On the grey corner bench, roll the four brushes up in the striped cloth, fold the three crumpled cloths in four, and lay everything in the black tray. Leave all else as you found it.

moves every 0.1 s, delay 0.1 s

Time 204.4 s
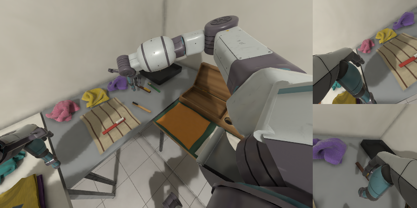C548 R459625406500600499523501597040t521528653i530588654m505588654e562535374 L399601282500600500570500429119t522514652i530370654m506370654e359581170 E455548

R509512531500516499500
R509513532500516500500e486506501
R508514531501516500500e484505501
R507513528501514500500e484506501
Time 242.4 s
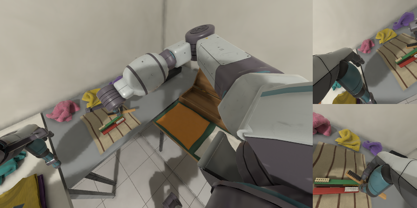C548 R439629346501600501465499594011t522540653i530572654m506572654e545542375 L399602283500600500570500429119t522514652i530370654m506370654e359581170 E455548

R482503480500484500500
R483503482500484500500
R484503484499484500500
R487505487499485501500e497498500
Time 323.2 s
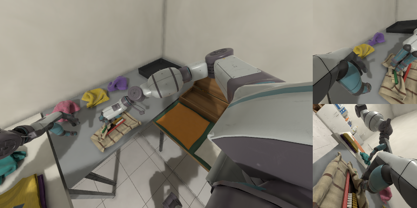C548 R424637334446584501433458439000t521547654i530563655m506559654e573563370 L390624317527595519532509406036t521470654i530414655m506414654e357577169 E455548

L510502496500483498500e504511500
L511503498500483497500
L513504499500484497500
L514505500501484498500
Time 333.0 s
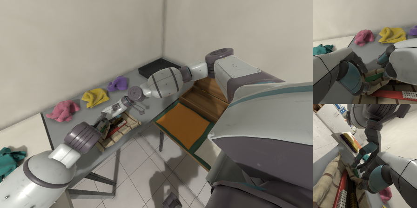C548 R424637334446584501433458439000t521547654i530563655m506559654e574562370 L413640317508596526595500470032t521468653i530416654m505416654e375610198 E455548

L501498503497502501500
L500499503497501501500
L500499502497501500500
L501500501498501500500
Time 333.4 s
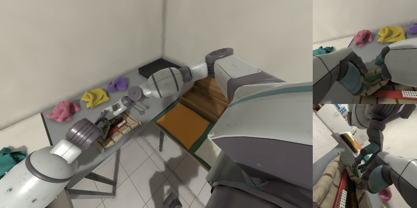C548 R424637334446584501433458439000t521547654i530563655m506559654e573562370 L413639317507597522595500468032t521468653i530416654m505416654e374609201 E455548

L501499501498501500500
hold
hold
hold
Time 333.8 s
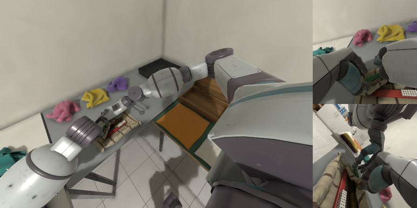C548 R424637334446584501433458439000t521547654i530563655m506559654e573562370 L414639318507598519594499467032t521468653i530416654m505416654e374608203 E455548

L500501500
L500502500
L500504500500500501500
L500504501
L500504501
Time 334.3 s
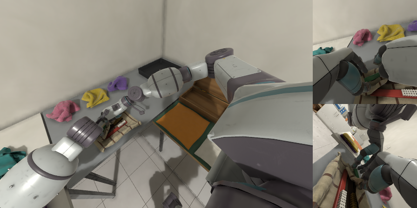C548 R424637334446584501433458439000t521547654i530563655m506559654e574563370 L414640318507598519594500467032t521468653i530416654m505416654e375608202 E455548

L500504500
L500505500
L500505500
L500505500
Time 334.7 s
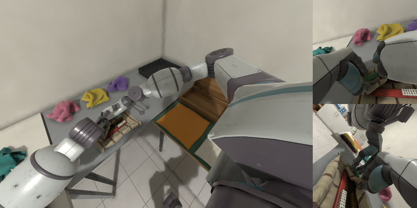C548 R424637334446584501433458439000t521547654i530563655m506559654e574563370 L414642318507598519594500467032t521468653i530416654m505416654e375609202 E455548

L500505500499500500500e499498502
L500504501
L500504501
L500504500
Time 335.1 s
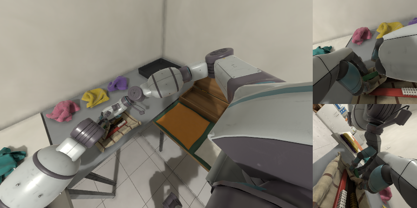C548 R424637334446584501433458439000t521547654i530563655m506559654e574562370 L414643318507598519594500467032t521468653i530416654m505416654e375609203 E455548

L500504500
L500504500
L500505500
L500500500
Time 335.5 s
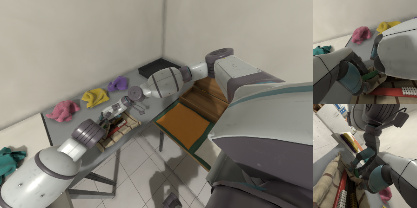C548 R424637334446584501433458439000t521547654i530563655m506559654e573562370 L414645318506598519594500467031t521468653i530417654m505416654e375610202 E455548

hold
hold
hold
hold
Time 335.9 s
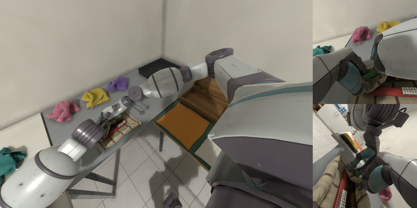C548 R424637334446584501433458439000t521547654i530563655m506559654e574562370 L414645318507598519594500467031t521468653i530416654m505416654e375610202 E455548

hold
Lt500497500i500501500m500502500
Lt500494500i500504500m500505500
hold
Lt500495500i500504500m500505500
Lt500496500i500504500m500505500
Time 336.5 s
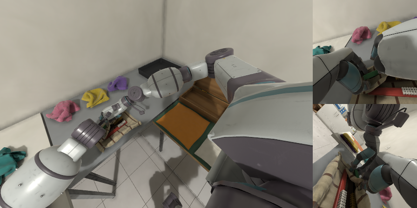C548 R424637334446584501433458439000t521547654i530563655m506559654e574562370 L414645318507598519594500467022t521463653i530420654m505421654e375610202 E455548

Lt500496500i500504500m500505500
Lt500496500i500504500m500505500
Lt500496500i500504500m500505500
Lt500501500i500499500m500505500
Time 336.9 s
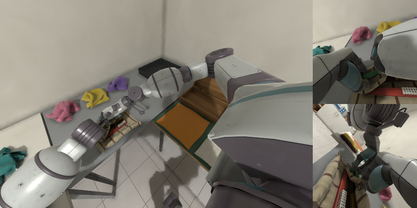C548 R424637334446584501433458439000t521547654i530563655m506559654e574562370 L414645318507598519594500467014t521459653i530424655m505426654e375610202 E455548

Li500499500m500505500
Lm500505500
Lm500505500
Lm500505500
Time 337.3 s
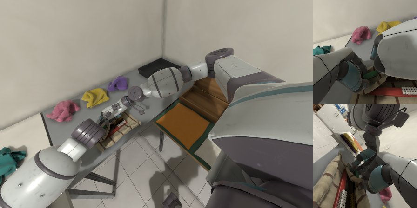C548 R424637334446584501433458439000t521547654i530563655m506559654e574562370 L414645318507598519594500467011t521460653i530423655m505433655e375610202 E455548

Lt500499500i500501500m500503500
Lt500494499i500504499m501501499
Lt500498500i500502500m500502500
Lt500498500m500501500
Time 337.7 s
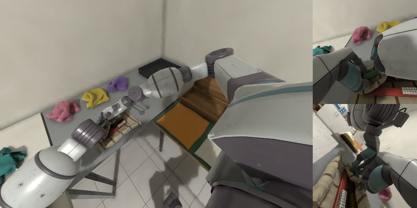C548 R424637334446584501433458439000t521547654i530563655m506559654e574562370 L414645318507598519594500467007t521458653i530424655m506437654e375610202 E455548

Lt501494498i499505498m500502499
Lt501489497i499508497m500504498
Lt501488496i500509497
hold
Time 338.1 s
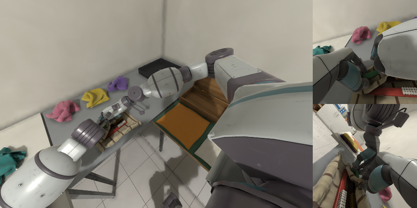C548 R424637334446584501433458439000t521547654i530563655m506559654e574562370 L414645318507598519594500467003t521456653i530425654m506440653e375610202 E455548

Lt502490497
hold
hold
hold
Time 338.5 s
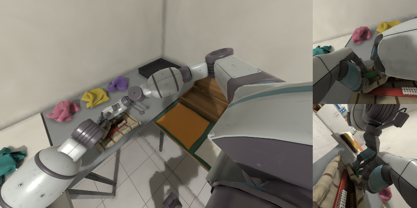C548 R424637334446584501433458439000t521547654i530563655m506559654e574562370 L414645318507598519594500467001t520454652i531425654m506442653e375610202 E455548

hold
hold
hold
hold
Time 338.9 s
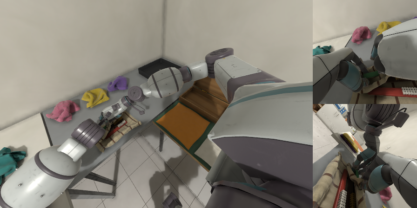C548 R424637334446584501433458439000t521547654i530563655m506559654e574562370 L414645318507598519594500467001t520454652i531425654m506442653e375610202 E455548

hold
Lt502495499i499506499m500496501
Lt502504500i499498499m500490501
Lt501512501i499493500m500479502
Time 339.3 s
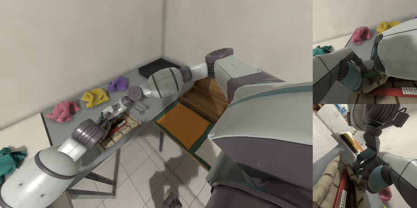C548 R424637334446584501433458439000t521547654i530563655m506559654e574562370 L414645318507598519594500467003t520455652i530424655m506439653e375610202 E455548

Lt501513501i500492500m500484500
Lt500510501m500485501
Lt500504500
hold
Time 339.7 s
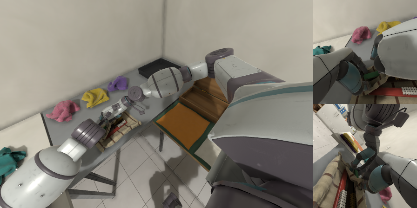C548 R424637334446584501433458439000t521547654i530563655m506559654e574562370 L414645318507598519594500467028t521467653i530417655m505420654e375610202 E455548

hold
hold
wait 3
L500500501500499500500
L501500502501499500500
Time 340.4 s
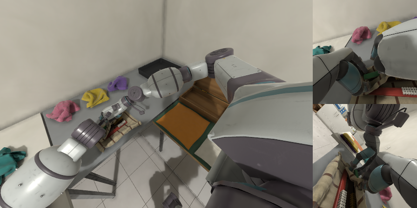C548 R424637334446584501433458439000t521547654i530563655m506559654e574562370 L414645318507598519594500467032t521468653i530416655m505416655e376610202 E455548

L501500503
L501500503502500500500
L501499504
L501500503502499499500
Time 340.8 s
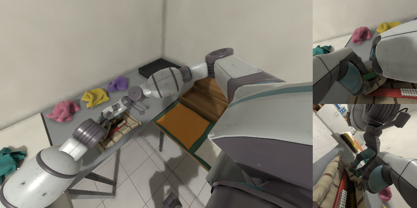C548 R424637334446584501433458439000t521547654i530563655m506559654e574562370 L414645319506598520595500468032t521468653i530416655m505416655e376610203 E455548

L501499504502499499500
L502500504502500499500
L502500504502500499500
L501500503
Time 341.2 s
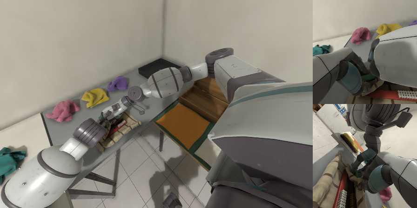C548 R424637334446584501433458439000t521547654i530563655m506559654e574562370 L415644321508597523595500468032t521468653i530416655m505416655e377611203 E455548

L501500503502500500500
L501500503
L501501502501499500500
hold
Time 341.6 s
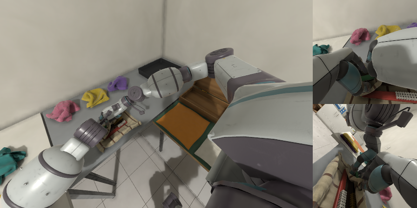C548 R424637334446584501433458439000t521547654i530563655m506559654e574562370 L415644322508596525595500469032t521468653i530416655m505416655e377612203 E455548

hold
Lm501500499
hold
L500500500
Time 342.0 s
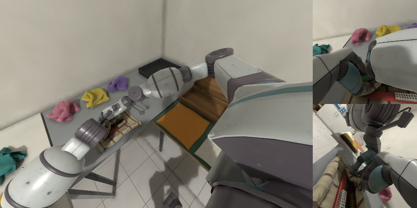C548 R424637334446584501433458439000t521547654i530563655m506559654e574562370 L415644323508596526595501469032t521468653i530416655m506416655e378612203 E455548

hold
Lt500499500i500502500m499501500
Lt500496500i500505500m499504500
Li500505500
Lt500496501i500505500m500504501
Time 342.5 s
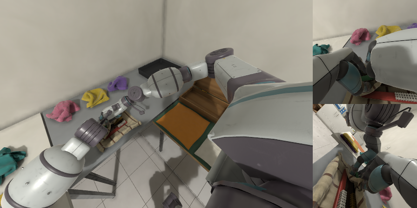C548 R424637334446584501433458439000t521547654i530563655m506559654e574562370 L415644323508596526595501469029t521467653i530418655m506417654e378612203 E455548

Lt500497501i500505500m500504501
Lt500496500i500505500m500505500
Lt500494500i500506500m500506500
Lt500494500i500506500m500506500
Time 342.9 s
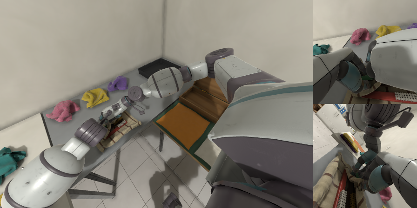C548 R424637334446584501433458439000t521547654i530563655m506559654e574562370 L415644323508596526595501469018t522462654i530425655m505422655e378612203 E455548

Lt500499500i500506500m500501500
Lt500492498i500505499m501504499
L500500500t501486496i500509497m501506498
Lt501481494i499511495m500507497
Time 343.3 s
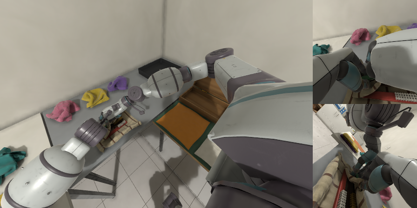C548 R424637334446584501433458439000t521547654i530563655m506559654e574562370 L415644323508596526595501469013t522461654i530429656m506426655e378612203 E455548

Li499511496
hold
Lt501483495
hold
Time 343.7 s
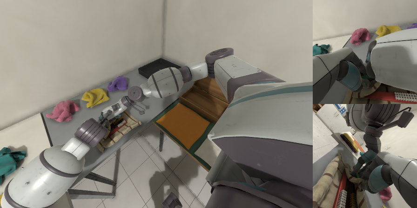C548 R424637334446584501433458439000t521547654i530563655m506559654e574562370 L415644323508596526595501469011t522459653i530428655m505427655e378612203 E455548

hold
L500500499
L499500498
L499499497
L499499497
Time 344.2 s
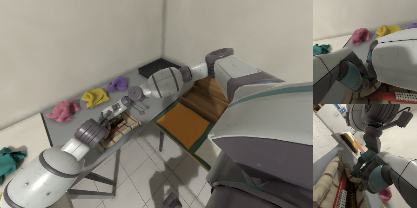C548 R424637334446584501433458439000t521547654i530563655m506559654e574562370 L415644322508596526595501469011t522459654i530429655m505427655e377612203 E455548

L499500497
L499500497500501499500
L499499496
L499499496
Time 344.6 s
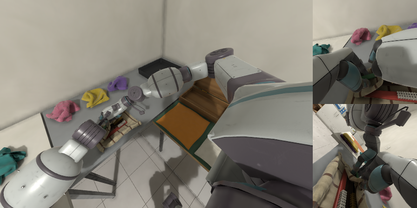C548 R424637334446584501433458439000t521547654i530563655m506559654e574562370 L415644321509596526595500469011t522459654i530428655m505427655e377612201 E455548

L499500497
L499500497
L499499497e497497497
L498499497e497496497
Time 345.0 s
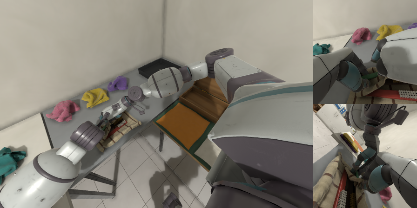C548 R424637334446584501433458439000t521547654i530563655m506559654e574562370 L414644319509596526595500469011t522459654i530428655m505427655e376611199 E455548

L498499497e498498496
L499500496e499500496
L499500496e498500496
L499499497e498499496
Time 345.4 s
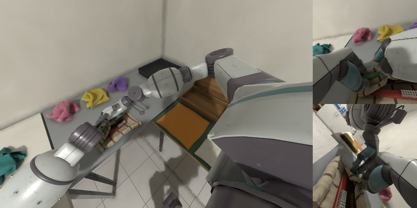C548 R424637334446584501433458439000t521547654i530563655m506559654e574563370 L414644318509596526595500469011t522459654i530429655m505427655e376611198 E455548

L499499497e499499496
L499499497e499499496
L499500496e498500496
L499500497501500500500e498499496
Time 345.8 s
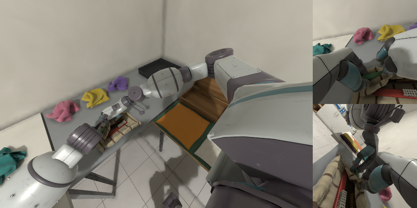C548 R424637334446584501433458439000t521547654i530563655m506559654e573563370 L413643317509596526595500469011t522459654i530428655m505427655e375610197 E455548

L499500497
L499499497
L499499496
L499499497
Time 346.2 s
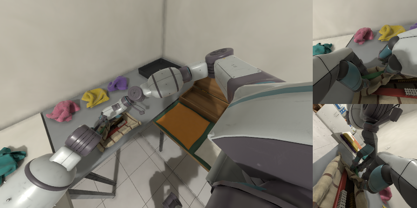C548 R424637334446584501433458439000t521547654i530563655m506559654e574562370 L413643315509596527595500468011t522459654i530428655m505427655e375610195 E455548

L499499497
hold
hold
hold
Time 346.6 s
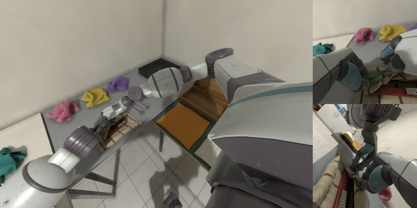C548 R424637334446584501433458439000t521547654i530563655m506559654e574563370 L412643315509596526595500468011t522459654i530429655m505427655e374610194 E455548

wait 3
L499500498
L499500497
L499500497
L499499497
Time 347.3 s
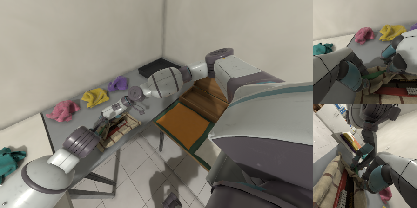C548 R424637334446584501433458439000t521547654i530563655m506559654e574562370 L412643314509596526595500468011t522459654i530429655m505427655e374610193 E455548

L499499497
L499499497
L499500497
L499500497
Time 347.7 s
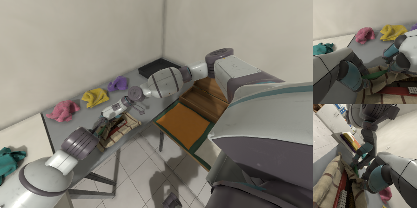C548 R424637334446584501433458439000t521547654i530563655m506559654e574562370 L412643313509596526595500469011t522459654i530428655m505427655e374610192 E455548

L499500497
L498499497
L498499496
L499499496
